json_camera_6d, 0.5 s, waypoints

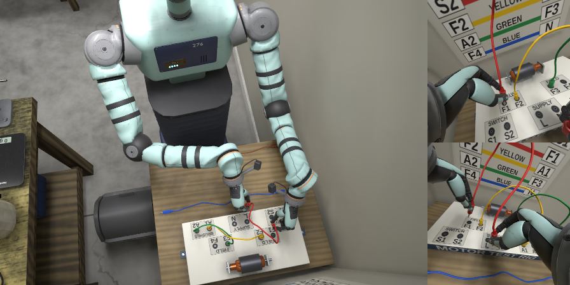R 112 205 1017, 43 40 81, -19 92 -35, 2, tips 13 29 105, 14 49 106, 5 38 54. L 197 266 996, -45 43 78, -32 -90 31, 1, tips 13 -31 104, 13 -50 107, 6 -38 54. Base. Camera 2032, 2 -35 -94
{"right": {"position": [0.112, 0.205, 1.017], "rotation": [0.881, 0.005, -0.474, -0.193, 0.917, -0.349], "gripper": 0.002, "thumb": [0.013, 0.029, 0.105], "index": [0.014, 0.049, 0.106], "middle": [0.005, 0.038, 0.054]}, "left": {"position": [0.197, 0.266, 0.996], "rotation": [-0.833, 0.108, -0.542, -0.318, -0.896, 0.309], "gripper": 0.001, "thumb": [0.013, -0.031, 0.104], "index": [0.013, -0.050, 0.107], "middle": [0.006, -0.038, 0.054]}, "base": [0.000, 0.000, 0.000]}

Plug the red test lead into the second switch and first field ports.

{"right": {"position": [0.112, 0.198, 1.015], "rotation": [0.882, 0.004, -0.471, -0.193, 0.916, -0.352], "gripper": 0.001, "thumb": [0.014, 0.036, 0.103], "index": [0.014, 0.041, 0.103], "middle": [0.005, 0.038, 0.054]}, "left": {"position": [0.197, 0.259, 0.994], "rotation": [-0.834, 0.106, -0.542, -0.318, -0.895, 0.314], "gripper": 0.000, "thumb": [0.014, -0.039, 0.102], "index": [0.014, -0.042, 0.104], "middle": [0.006, -0.038, 0.054]}, "base": [0.022, 0.001, 0.066]}
